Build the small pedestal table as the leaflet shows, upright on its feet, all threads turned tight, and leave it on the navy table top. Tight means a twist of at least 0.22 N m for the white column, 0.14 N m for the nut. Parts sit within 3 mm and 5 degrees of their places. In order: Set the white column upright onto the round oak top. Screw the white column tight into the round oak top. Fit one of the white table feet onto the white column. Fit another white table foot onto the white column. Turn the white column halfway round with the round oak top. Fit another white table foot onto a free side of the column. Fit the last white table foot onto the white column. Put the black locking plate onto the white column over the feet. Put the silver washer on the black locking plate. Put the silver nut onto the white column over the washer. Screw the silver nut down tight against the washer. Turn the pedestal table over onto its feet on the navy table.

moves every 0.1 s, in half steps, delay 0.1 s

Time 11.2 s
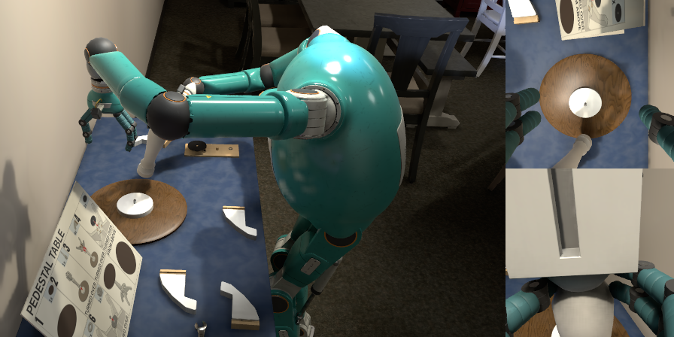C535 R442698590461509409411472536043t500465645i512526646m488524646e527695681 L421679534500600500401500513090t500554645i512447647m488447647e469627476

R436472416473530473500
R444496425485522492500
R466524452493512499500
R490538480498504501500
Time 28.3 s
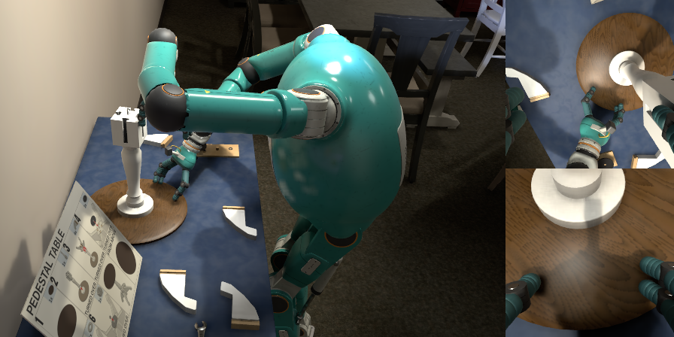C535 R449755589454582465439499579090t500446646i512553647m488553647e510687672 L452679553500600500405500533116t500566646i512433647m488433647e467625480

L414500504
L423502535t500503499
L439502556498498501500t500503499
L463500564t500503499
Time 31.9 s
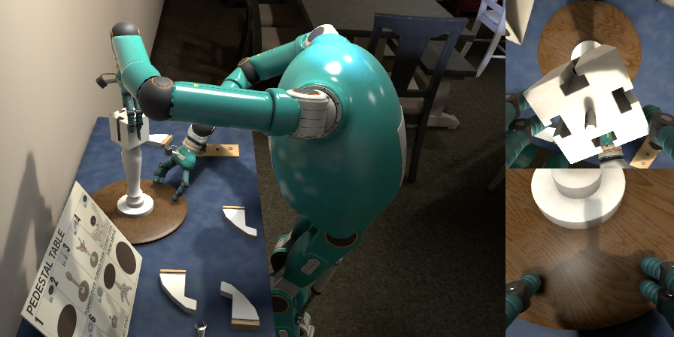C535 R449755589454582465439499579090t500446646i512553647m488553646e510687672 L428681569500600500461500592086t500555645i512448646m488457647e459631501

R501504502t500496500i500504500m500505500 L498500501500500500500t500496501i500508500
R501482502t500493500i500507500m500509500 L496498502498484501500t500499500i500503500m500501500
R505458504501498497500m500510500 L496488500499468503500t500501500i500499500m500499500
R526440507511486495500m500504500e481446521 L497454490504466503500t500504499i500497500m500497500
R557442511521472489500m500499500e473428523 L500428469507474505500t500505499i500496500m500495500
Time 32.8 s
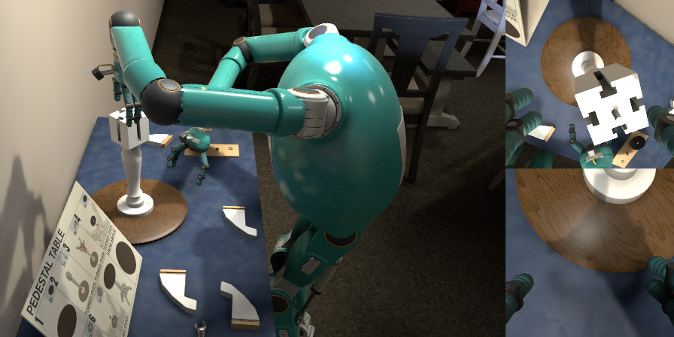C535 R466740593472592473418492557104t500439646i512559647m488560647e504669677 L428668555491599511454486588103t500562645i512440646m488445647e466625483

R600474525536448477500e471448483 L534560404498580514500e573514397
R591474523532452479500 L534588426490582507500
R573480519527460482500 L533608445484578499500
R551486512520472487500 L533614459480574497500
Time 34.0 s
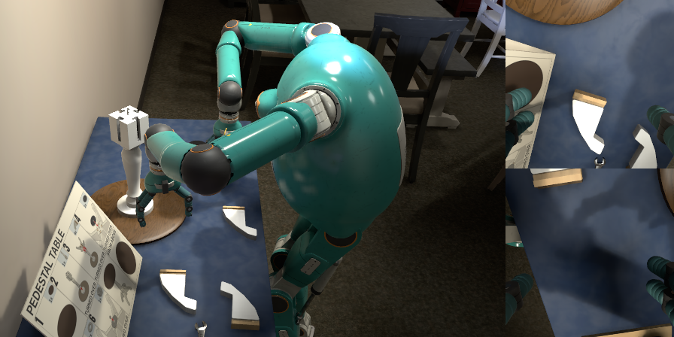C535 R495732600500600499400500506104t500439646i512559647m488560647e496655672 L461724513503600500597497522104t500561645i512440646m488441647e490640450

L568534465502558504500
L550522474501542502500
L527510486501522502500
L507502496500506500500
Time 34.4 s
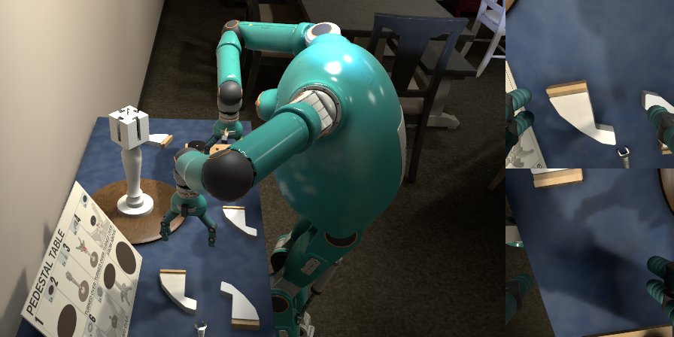C535 R495732600500600499400500506104t500439646i512559647m488560647e496655672 L476732505500600500597500477104t500561645i512440646m488441647e499637444

hold
hold
L500500500500500500500
B499501501
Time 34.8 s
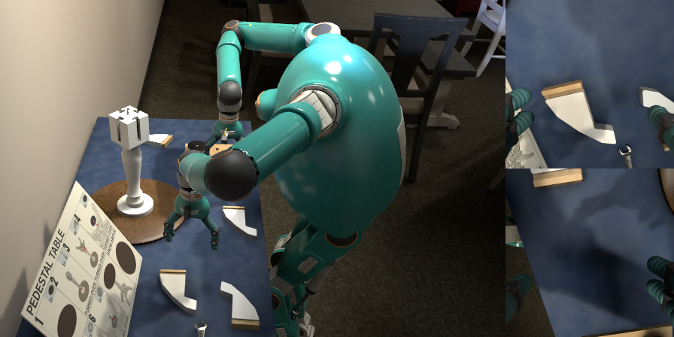C535 R495732600500600499400500506104t500439646i512559647m488560647e496655672 L477732504500600500597500474104t500561645i512440646m488441647e500637443

B496504510
B490509526
B483514543
B478517555
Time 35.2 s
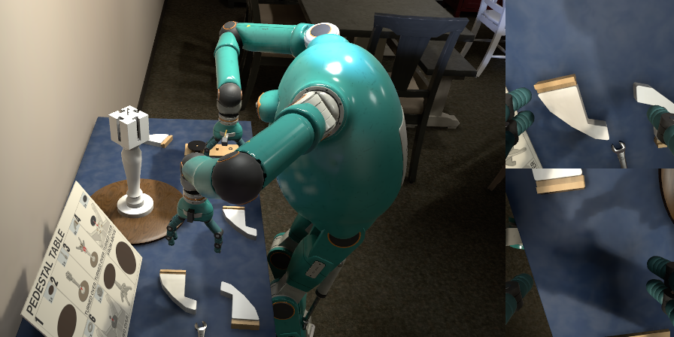C535 R495732596500600499400500503104t500439646i512559647m488560647e494655667 L481732500500600500597500477104t500561645i512440646m488441647e506637439

L503500496 B476519561
B477519559
B481516550
B487511535
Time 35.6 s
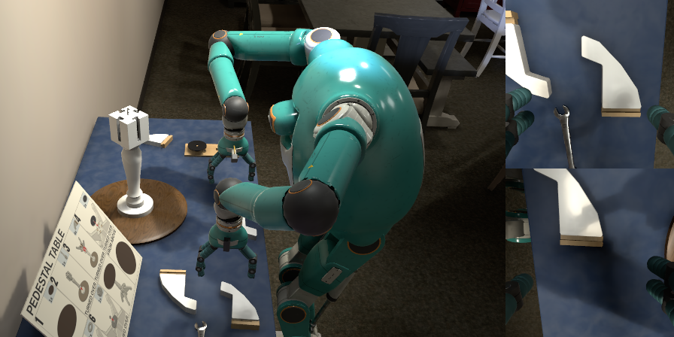C535 R501732573500600500401500485104t500439646i512559647m488560647e486655644 L503732476500600500600500495104t500561645i512440646m488441647e538637421

B494506518
R497502504500500500500
hold
hold
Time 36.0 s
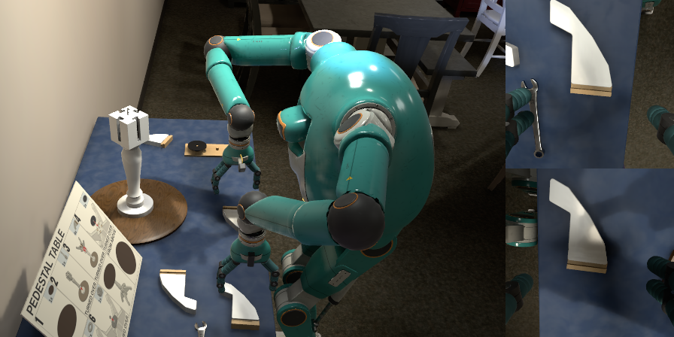C535 R503732565500600500402500478104t500439646i512559647m488560647e484655634 L512732468500600500600500502104t500561645i512440646m488441647e551637416

hold
hold
hold
hold
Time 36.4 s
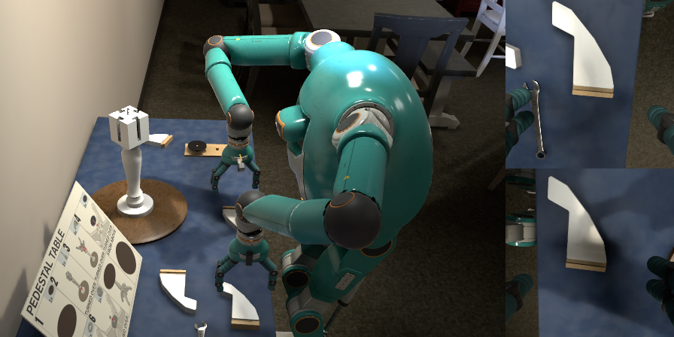C535 R503732565500600500402500478104t500439646i512559647m488560647e484655634 L512732468500600500600500502104t500561645i512440646m488441647e551637416

R498512501 L487508496501498493500
R497528499 L476520492501498488500
R497544499 L492532497501500497500
R497554499 L513542504498502510500
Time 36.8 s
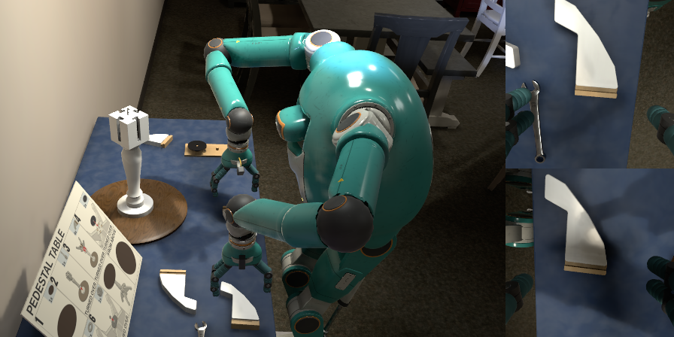C535 R503736565500600500402500479104t500439646i512559647m488560647e484657634 L509735467505600501600495502104t500561645i512440646m488441647e548639416

R500548500 L519550506
R501534502 L509550504
R500518500 L500530500
L499510498
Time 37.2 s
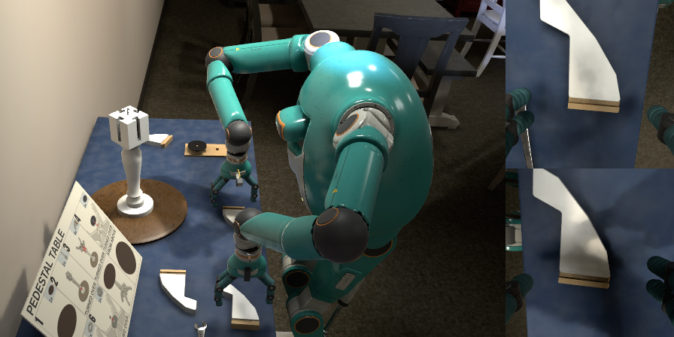C535 R503745565500600500402500479104t500439646i512559647m488560647e485664634 L512746468500600500600500502104t500561645i512440646m488441647e547646416

hold
hold
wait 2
R498500501 L498500501
hold
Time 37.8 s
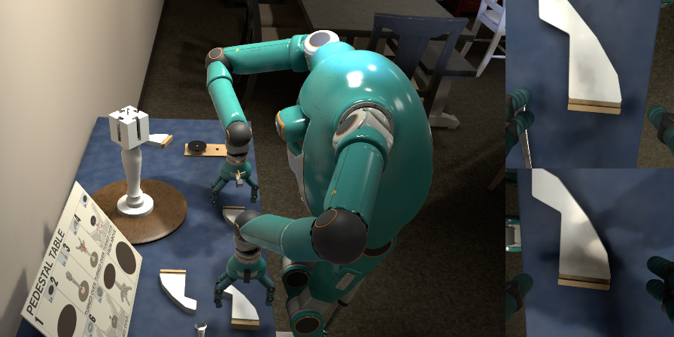C535 R503746565500600500402500479104t500439646i512559647m488560647e486664634 L512746468500600500600500502104t500561645i512440646m488441647e547646417

R498498501 L497498499
hold
L498500501
R500504500t500504500i500496500m500496500 L501504502t500494500i500505500m500504500
R504520500t500512500i500489500m500488500 L503518505t500486500i500513500m500512500
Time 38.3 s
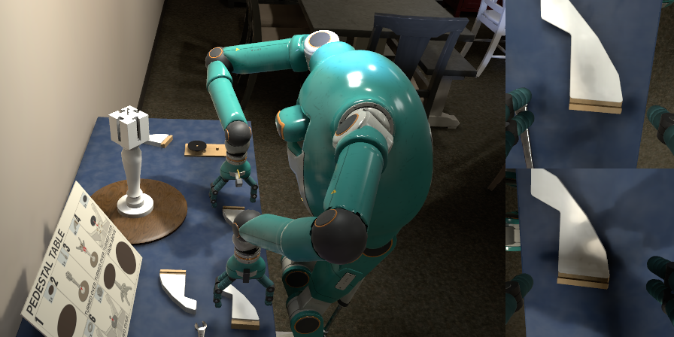C535 R503745565500600500402500479104t500439646i512559647m488560647e486664634 L511746468500600500600500502104t500561645i512440646m488441647e547646417

R508536503i500488500m500488500 L507534510i500513500m500512500
R506546504t500508500i500488500m500488500e507524496 L508546512i500513500m500512500
R506550504t500505500i500488500m500488500e506526495 L507550510t500496500i500513500m500512500
R504544500t500504500i500488500m500488500 L505544506t500497500i500512500m500512500
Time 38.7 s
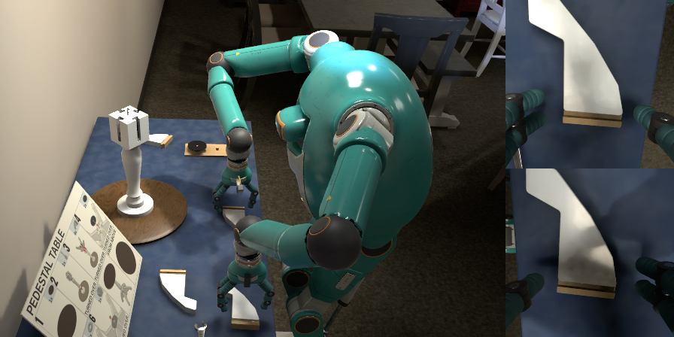C535 R504754566500600500402500479079t500451646i512546647m488546647e487670633 L513754470500600500600500502076t500548645i512455646m488454647e545654418

R503534501t500506500i500488500m500488500 L502532504t500494500i500512500m500512500
R500520500t500508500i500488500m500488500 L500520500t500492500i500499500m500512500
R500512500t500508500i500489500m500488500 L502512499t500491500i500497500m500511500
R500506500t500499500i500495500m500502500 L500506500t500496500i500503499m500503499
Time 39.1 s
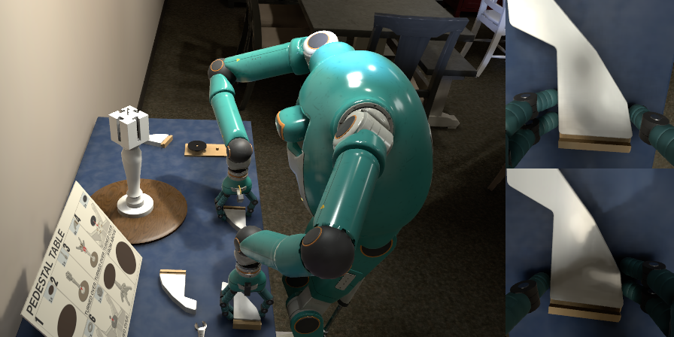C535 R505760566500600500402500479061t500456646i512533647m488535647e488673632 L513760471500600500600500502061t500543645i512465647m488466647e544658419

Rt500505499i500498499m500497499 Lt500487499i500513499m500510498
Rt500516498i500491498m500489498 Lt500477496i500520497m500517496
Rt500525495i500484495m500481495 Lt500474494i500519496m500520495
Rt500527495i500481495m500479495 Lt500473494i500520496m500522495
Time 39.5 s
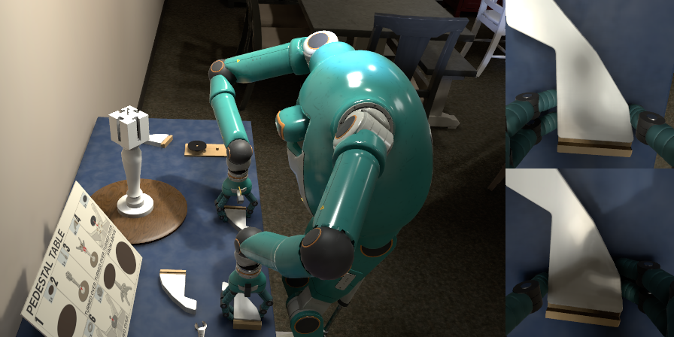C535 R505761566500600500402500479055t500459645i512530646m488533646e488673632 L513760471500600500600500502056t500541645i512467646m488467646e544658419

Rt500527494i500480495m500478495
Li500520495
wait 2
R500470500 L499472498
R497438499500498500500 L498440501500496500500
R487410497499492503500 L491412514501480493500
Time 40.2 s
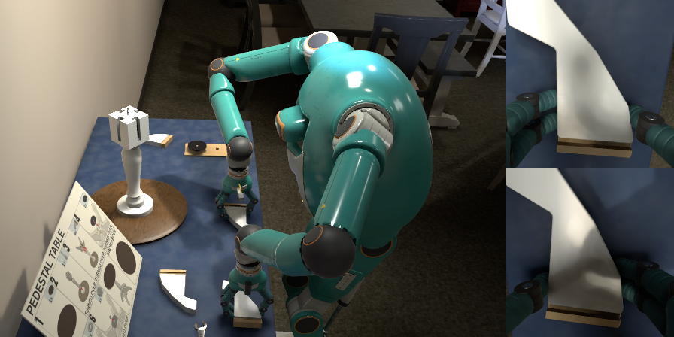C535 R504756566500600500402500478055t500459645i512530646m488533646e488672633 L513756471500600500600500502056t500541645i512467646m488467646e544657418

R479392495497486508500t500527494m500477494e480422506 L485404528500460482500
R461384491496478513500e481408503 L475420540501442475500e458478515
R446388487497468517500 L471446549501428468500e444500522
R439390482498462521500 L468456557501422463500
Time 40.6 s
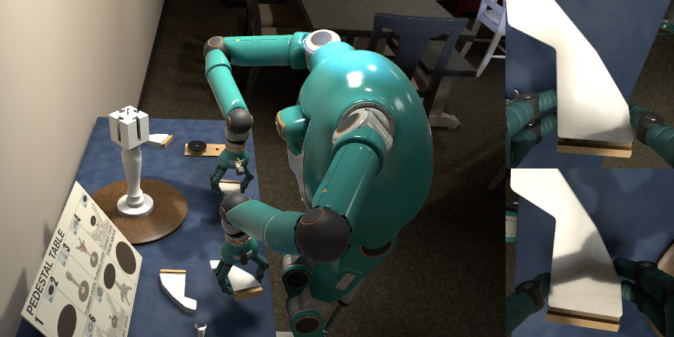C535 R498733564492600497407491465053t500460645i512528646m488532646e484656635 L510738477514599503592486536056t500541645i512467646m488467646e541649419

R435392479498460526500 L467452562500424462500
R434394476502456530500 L463446564498424461500
R435398470507454535500 L460446566498424461500
R431402461510454542500e502424474 L459448564500426460500
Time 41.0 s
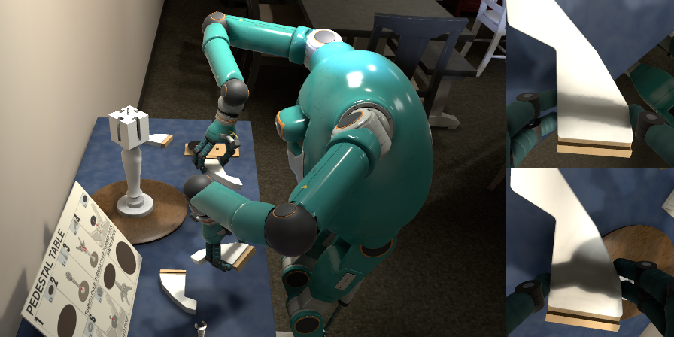C535 R481706559469595491430471434053t500460645i512528646m488532646e483634634 L501725493540590520542463583056t500541645i512467646m488467646e525653427

R427408454511454548500e502432465 L460452561499428458500
R424416449513456552500e503444462 L459456557500428455500
R422426448514460554500e501460463 L463460550500428453500
R417424444512462559500e503464467 L466456547500430453500
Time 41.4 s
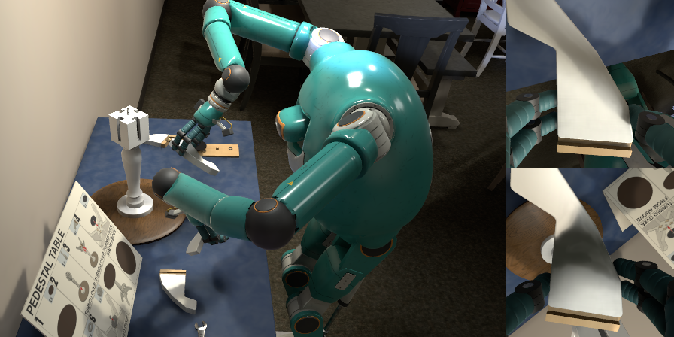C535 R465689549443581485465460415053t500460645i512528646m488532646e483623628 L494716505550576541487460591056t500541645i512467646m488467647e519654432

R416430446510462560500e502476479 L471462544503432449500
R417424453511460564500e505480493 L470458542506434445500
R419422461512458568500 L474458541507438443500
R428420474513456570500 L474452541511440443500
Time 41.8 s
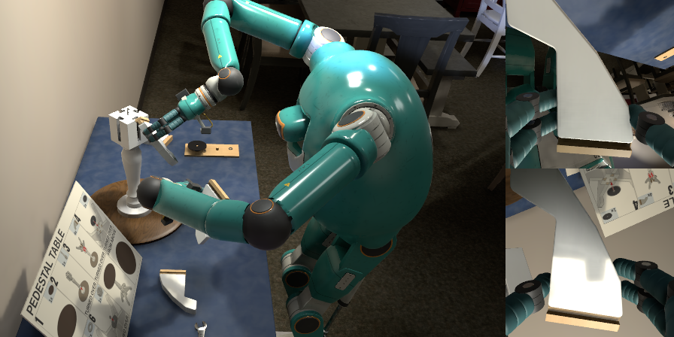C535 R446672537418549470511463408053t500460645i512528646m488532646e484617623 L487706516549554569431476568056t500541645i512467646m488467647e517656434

R436426490515454569500 L474450541514442439500
R451434509520454569500e512502563 L470444538517444437500e516506487
R465444529527458569500e520502573 L466440540520446438500
R478460549533462569500e526508586 L462440540523446439500
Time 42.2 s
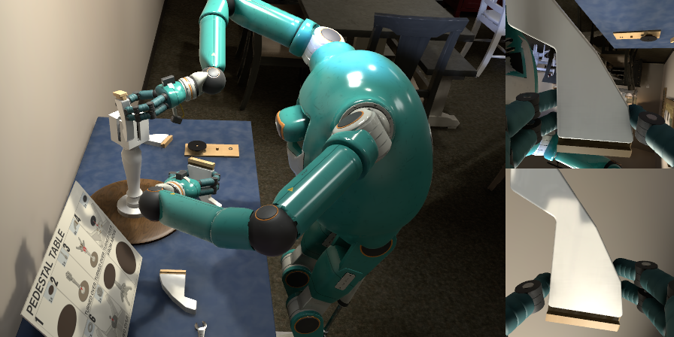C535 R432653537418506443557500418053t500460645i512528646m488532646e487616636 L479692526529522593405516526056t500541645i512467646m488467647e521659431

R487472567539466568500e536510592 L458438542525446440500
R491488583545472565500e543512593 L454444546528444441500
R488492591547480566500e547506584 L447442554526442446500
R485502589547488561500 L448456560519442454500
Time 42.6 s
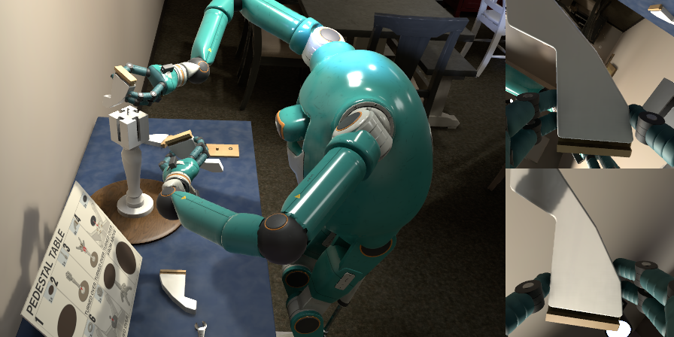C535 R430649552432492427561548437053t500460645i512528646m488532646e494617652 L469680535497500600414551497056t500541645i512467646m488467647e525661429

R481498582543494557500 L448460565513440464500
R475498574540498556500 L447456563513442464500
R467496567542502559500 L445444555517444462500
R459496557544504560500e509496509 L447436545524448459500
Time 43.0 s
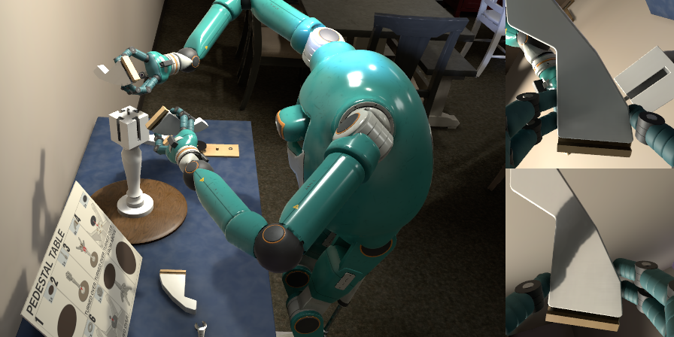C535 R426649569439488422532587462053t500460645i512528646m488532646e502619664 L456670548454497589441576472056t500541645i512467646m488467647e524669432

R456510545549504560500e497494495 L455436530537456450500
R454526537555504559500 L463442515550466445500
R459548530558506551500 L469452505553474446500
R470564520553508538500 L474464502549480450500
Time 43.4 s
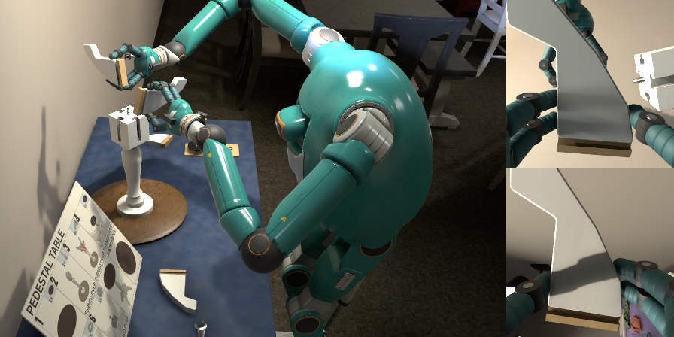C535 R416653579441493420488599500053t500460645i512528646m488532646e503619664 L446657553429498570484598487056t500541645i512467646m488467647e518687449

R491560505532506524500 L480472501539486462500
R508546494514502509500 L487482500526490476500
R510526493 L496490500512494489500
R504506495500500500500
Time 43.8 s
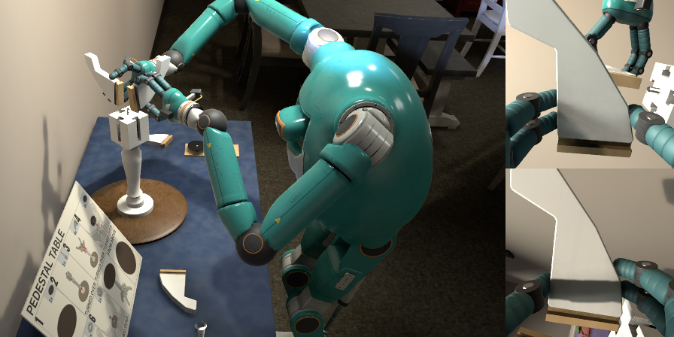C535 R415665580439502421474594522053t500460645i512528646m488532646e500623663 L442652553422500563510599512056t500541645i512467646m488467647e516695462

R502500499
L500500500500500500500
R500502500
R503510501500502504500
